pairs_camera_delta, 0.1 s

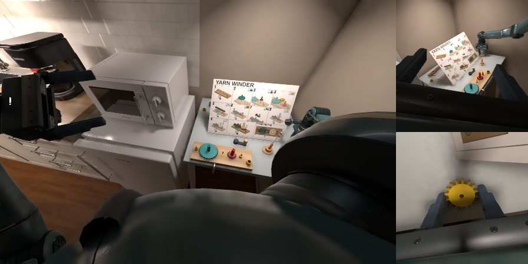R 523 63 728, 1 66 75, 20 -73 65, 51. L -223 -73 278, 89 -29 35, 39 88 -27, 110. Base. Head -28 49. Camera 1421, 0 -66 -75

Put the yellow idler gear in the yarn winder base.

R: position x=+0 y=+0 z=+0 grip=-11 | base forward=+0 left=+0 turn_left=+0.0
